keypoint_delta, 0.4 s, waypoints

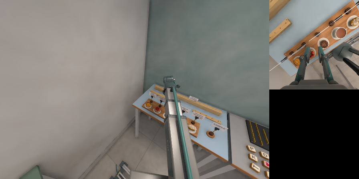R 318 595 608, 25 96 9, 30 1 -95, 24. Base. Camera 794, 0 62 78, 100 0 0

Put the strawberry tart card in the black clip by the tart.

R493506569486508470422508474 B500500500
